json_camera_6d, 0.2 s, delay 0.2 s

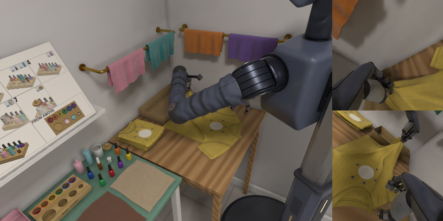R 402 -1 1278, 7 81 58, -80 -30 52, 56, tips 15 11 124, 21 82 126, 4 83 126, -13 82 122, -27 85 110. L 127 -123 1384, 6 71 70, -31 68 -67, 0, tips 15 -38 124, 22 -50 126, 4 -47 125, -12 -47 122, -27 -49 110. Base. Camera 858, -8 -81 -58
{"right": {"position": [0.402, -0.001, 1.278], "rotation": [-0.600, 0.498, -0.626, -0.797, -0.300, 0.525], "gripper": 0.056, "thumb": [0.015, 0.011, 0.124], "index": [0.021, 0.082, 0.126], "middle": [0.004, 0.083, 0.126], "ring": [-0.013, 0.082, 0.122], "little": [-0.027, 0.085, 0.110]}, "left": {"position": [0.127, -0.123, 1.384], "rotation": [0.950, 0.178, -0.258, -0.308, 0.677, -0.668], "gripper": 0.000, "thumb": [0.015, -0.038, 0.124], "index": [0.022, -0.050, 0.126], "middle": [0.004, -0.047, 0.125], "ring": [-0.012, -0.047, 0.122], "little": [-0.027, -0.049, 0.110]}, "base": [0.000, 0.000, 0.000]}

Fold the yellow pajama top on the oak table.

{"right": {"position": [0.403, -0.002, 1.279], "rotation": [-0.600, 0.498, -0.626, -0.797, -0.301, 0.525], "gripper": 0.056, "thumb": [0.015, 0.011, 0.124], "index": [0.021, 0.082, 0.126], "middle": [0.004, 0.083, 0.126], "ring": [-0.013, 0.083, 0.122], "little": [-0.027, 0.085, 0.110]}, "left": {"position": [0.128, -0.124, 1.385], "rotation": [0.950, 0.178, -0.257, -0.308, 0.676, -0.669], "gripper": 0.000, "thumb": [0.021, -0.079, 0.100], "index": [0.017, -0.024, 0.112], "middle": [0.005, -0.035, 0.118], "ring": [-0.012, -0.047, 0.122], "little": [-0.028, -0.049, 0.110]}, "base": [0.000, 0.000, 0.000]}
